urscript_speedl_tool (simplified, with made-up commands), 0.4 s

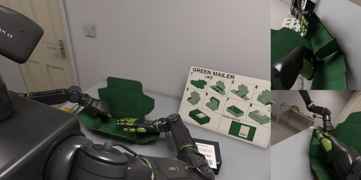R -22 650 665, -50 87 1, -80 -46 39, 30, tips 55 104 74, 27 144 97, 4 153 102, -17 145 98, -40 123 85. L -170 638 809, 12 90 43, -97 2 23, 0, tips 16 -38 106, 19 -52 108, 7 -45 62, -10 -43 56, -22 -42 51. Base. Camera 1488, -1 50 87, 100 1 0

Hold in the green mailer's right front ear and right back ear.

right: speedl(in_tool([-0.001, -0.008, 0.013, 0.00, 0.00, 0.00]), a=5)
right: rq_move(176)
right: set_thumb([0.000, 0.000, 0.000])
right: set_index([0.000, 0.000, 0.000])
right: set_middle([0.000, 0.000, 0.000])
right: set_ring([0.000, 0.000, 0.000])
right: set_little([0.000, 0.003, -0.003])
left: speedl(in_tool([0.000, 0.000, 0.000, 0.00, 0.00, 0.00]), a=5)
left: rq_move(254)
left: set_thumb([0.000, 0.000, 0.000])
left: set_index([0.000, 0.000, 0.000])
left: set_middle([0.000, 0.000, 0.000])
left: set_ring([0.000, 0.000, 0.000])
left: set_little([0.000, 0.000, 0.000])
set_base([0.000, 0.000, 0.000])
